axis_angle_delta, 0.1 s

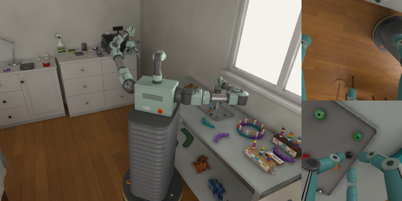R 375 -411 84, 0 -1 -100, -72 69 0, 27, tips 0 -21 147, 19 11 147, -19 11 147. L 498 415 398, 0 0 -100, 0 -100 0, 142, tips 0 82 147, 71 -41 147, -71 -41 147. Base. Camera -1323 -428 1044, 82 29 -49, 34 -94 2

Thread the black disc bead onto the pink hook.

right position: 1.4 2.3 -2.8; rotation: 0.61 -0.25 0.75 1.0; gripper: 2.7; thumb: 0.0 -0.1 0.0; index: 0.0 0.0 0.0; middle: 0.0 0.0 0.0
left position: 0.0 0.0 0.0
base: 0.0 0.0 0.0
